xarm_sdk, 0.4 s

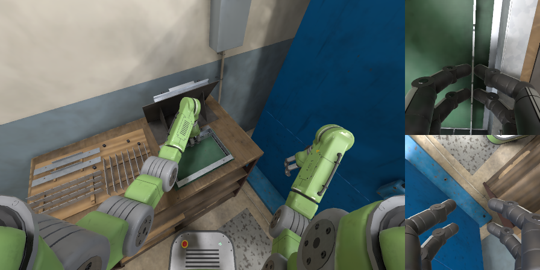R 385 -410 107, 0 0 -100, 22 97 0, 40, tips 18 -28 146, 18 28 147, -18 28 147, -18 -28 147. L 590 60 42, -2 0 -100, 87 49 -2, 2, tips 18 9 145, 18 -9 145, -18 -9 146, -18 8 145. Base. Head 0 53. Camera 98 8 761, 60 0 -80, 0 -100 0
right.set_servo_cartesian([384.7, -409.7, 107.1, -179.9, -0.3, 167.1])
right.set_gripper_position(269)
right.move_thumb(18.4, -28.1, 146.4)
right.move_index(18.4, 27.9, 146.7)
right.move_middle(-18.4, 27.9, 146.7)
right.move_ring(-18.4, -27.9, 146.8)
left.set_servo_cartesian([590.1, 59.7, 42.2, -178.9, -0.6, 119.5])
left.set_gripper_position(12)
left.move_thumb(18.4, 8.9, 145.0)
left.move_index(18.4, -8.8, 145.3)
left.move_middle(-18.4, -8.8, 145.5)
left.move_ring(-18.4, 8.5, 145.4)
base.move(0.0, 0.0, 0.0)
head.move(0.0, 53.5)

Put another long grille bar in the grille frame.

right.set_servo_cartesian([384.5, -409.9, 107.2, -179.9, -0.2, 167.1])
right.set_gripper_position(271)
right.move_thumb(18.4, -28.3, 146.4)
right.move_index(18.4, 28.2, 146.8)
right.move_middle(-18.4, 28.2, 146.8)
right.move_ring(-18.4, -28.3, 146.8)
left.set_servo_cartesian([576.1, 87.2, 86.7, -179.0, -0.5, 119.5])
left.set_gripper_position(24)
left.move_thumb(18.4, 9.9, 145.9)
left.move_index(18.4, -10.8, 146.2)
left.move_middle(-18.4, -10.8, 146.4)
left.move_ring(-18.4, 10.3, 146.3)
